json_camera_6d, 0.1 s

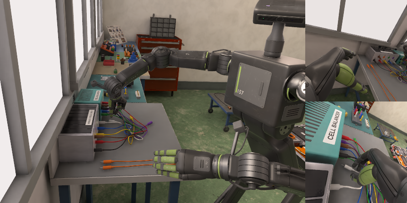R -206 63 1296, -21 89 40, 26 -34 91, 14, tips 14 31 124, 21 63 126, 5 57 118, -10 42 60, -21 41 54. L 66 163 729, -38 19 91, 92 18 34, 96, tips 15 12 123, 21 -106 124, 4 -106 125, -13 -107 122, -28 -104 102. Base. Camera 602, 6 -93 -36
{"right": {"position": [-0.206, 0.063, 1.296], "rotation": [-0.943, -0.293, 0.156, 0.256, -0.339, 0.905], "gripper": 0.014, "thumb": [0.014, 0.031, 0.124], "index": [0.021, 0.063, 0.126], "middle": [0.005, 0.057, 0.118], "ring": [-0.010, 0.042, 0.060], "little": [-0.021, 0.041, 0.054]}, "left": {"position": [0.066, 0.163, 0.729], "rotation": [0.094, -0.965, 0.246, 0.922, 0.177, 0.344], "gripper": 0.096, "thumb": [0.015, 0.012, 0.123], "index": [0.021, -0.106, 0.124], "middle": [0.004, -0.106, 0.125], "ring": [-0.013, -0.107, 0.122], "little": [-0.028, -0.104, 0.102]}, "base": [0.000, 0.000, 0.000]}

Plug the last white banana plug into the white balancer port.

{"right": {"position": [-0.206, 0.063, 1.296], "rotation": [-0.943, -0.293, 0.156, 0.256, -0.339, 0.905], "gripper": 0.016, "thumb": [0.014, 0.030, 0.124], "index": [0.021, 0.062, 0.126], "middle": [0.005, 0.060, 0.121], "ring": [-0.010, 0.042, 0.059], "little": [-0.021, 0.041, 0.054]}, "left": {"position": [0.066, 0.164, 0.729], "rotation": [0.093, -0.964, 0.247, 0.922, 0.177, 0.343], "gripper": 0.096, "thumb": [0.015, 0.012, 0.123], "index": [0.021, -0.106, 0.124], "middle": [0.004, -0.106, 0.125], "ring": [-0.013, -0.107, 0.122], "little": [-0.028, -0.104, 0.102]}, "base": [0.000, 0.000, 0.000]}
